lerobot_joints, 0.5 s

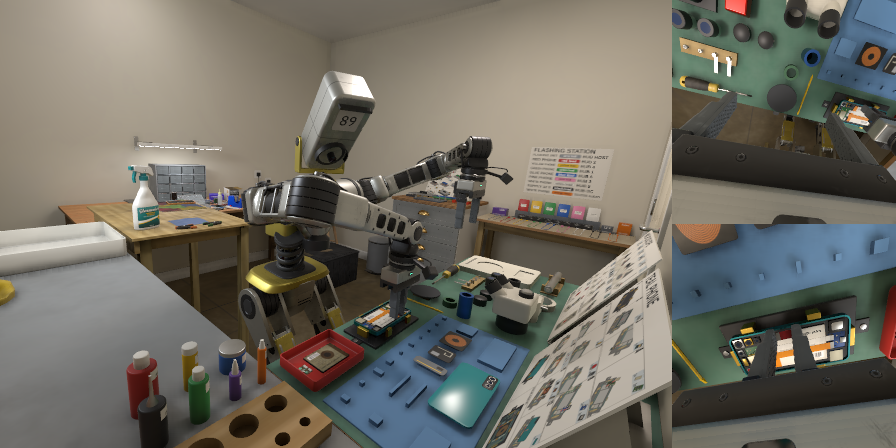R joints 103 22 -109 110 -83 73 -93, 370 -45 52, 0 0 -100, -4 -100 0, 20. L joints 124 49 -100 99 -66 102 -129, 419 228 257, 0 0 -100, 0 -100 0, 110. Torso joints 337. Base. Camera 707 -707 430, -63 75 -22, 76 65 6
{"right_j1.pos": 103.3, "right_j2.pos": 22.2, "right_j3.pos": -109.3, "right_j4.pos": 110.4, "right_j5.pos": -83.1, "right_j6.pos": 72.8, "right_j7.pos": -92.9, "right_grip.pos": 18, "left_j1.pos": 123.7, "left_j2.pos": 48.8, "left_j3.pos": -100.4, "left_j4.pos": 99.0, "left_j5.pos": -65.8, "left_j6.pos": 101.6, "left_j7.pos": -129.3, "left_grip.pos": 100, "t1.pos": 336.6, "forward.pos": 0.0, "left.pos": 0.0, "turn_left.pos": 0.0}

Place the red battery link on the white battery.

{"right_j1.pos": 103.3, "right_j2.pos": 15.9, "right_j3.pos": -109.2, "right_j4.pos": 117.7, "right_j5.pos": -85.4, "right_j6.pos": 70.6, "right_j7.pos": -79.6, "right_grip.pos": 15, "left_j1.pos": 123.8, "left_j2.pos": 48.8, "left_j3.pos": -100.3, "left_j4.pos": 98.9, "left_j5.pos": -65.7, "left_j6.pos": 101.7, "left_j7.pos": -129.3, "left_grip.pos": 100, "t1.pos": 335.9, "forward.pos": 0.0, "left.pos": 0.0, "turn_left.pos": 0.0}
